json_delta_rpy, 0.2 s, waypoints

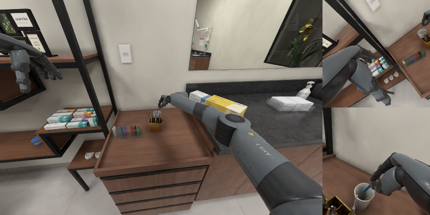R 851 -83 933, 20 45 -87, 95 13 29, 0, tips 16 38 123, 24 50 124, 6 45 64, -14 43 56. L 519 331 1251, 0 0 -100, -100 0 0, 96, tips 17 13 122, 29 -106 123, 6 -107 125, -18 -107 121. Camera 140 -10 1361, 85 -10 -53, -11 -99 0

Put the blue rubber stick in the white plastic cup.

{"right": {"position": {"x": -0.3, "y": -0.4, "z": -27.5}, "rotation": {"roll": 0.0, "pitch": -0.2, "yaw": -0.1}, "thumb": {"thumb_x": 2.7, "thumb_y": 8.8, "thumb_z": -2.9}, "index": {"index_x": -0.9, "index_y": -8.9, "index_z": -4.0}, "middle": {"middle_x": 0.0, "middle_y": -0.5, "middle_z": 0.6}, "ring": {"ring_x": 0.1, "ring_y": 0.0, "ring_z": -0.1}}, "left": {"position": {"x": -0.1, "y": 0.0, "z": 0.1}}}
